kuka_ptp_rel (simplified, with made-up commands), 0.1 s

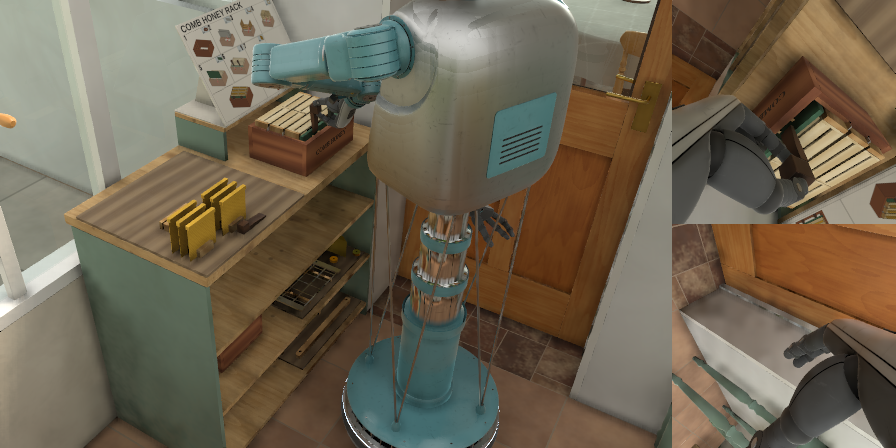R joints 30 13 -122 44 -109 76 -69, 60 -292 655, -85 -6 -52, 23 -93 -27, 96, tips 15 -12 123, 21 106 124, 4 106 125. L joints 73 17 -111 109 -164 87 130, 465 71 992, 96 23 -14, 7 26 96, 10, tips 15 -30 124, 15 -64 125, 6 -45 63. Torso joints 432. Base. Camera -937 1025 1822, 66 -48 -58, -57 -82 3

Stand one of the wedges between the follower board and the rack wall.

R: PTP_REL {A1 0.04, A2 0.04, A3 0.00, A4 0.09, A5 0.00, A6 0.02, A7 0.03}
L: PTP_REL {A1 0.15, A2 -0.21, A3 -0.53, A4 -0.29, A5 0.02, A6 -0.29, A7 0.47}
L: GRIP(0.0)
